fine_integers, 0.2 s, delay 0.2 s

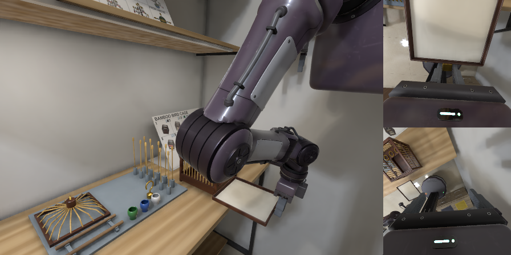R 439 -313 528, 0 0 -100, 0 -100 0, 110. L 173 42 91, 11 2 -99, 36 -93 3, 23. Base. Camera -111 544 487, 83 -50 -27, -51 -86 4
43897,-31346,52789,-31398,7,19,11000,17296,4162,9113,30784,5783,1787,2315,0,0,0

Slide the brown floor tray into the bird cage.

43897,-31415,52771,-31396,7,22,11000,22413,-3807,5858,30900,5902,1657,0,-2,7,0
